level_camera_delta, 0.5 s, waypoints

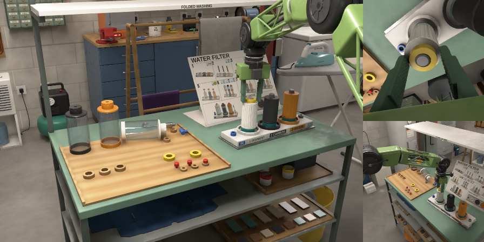R 254 438 1274, 0 100 0, 98 0 20, 50. Base. Camera 592, 0 38 93, 100 0 0

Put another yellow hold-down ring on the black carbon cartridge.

R492476495500499500506 B500500500
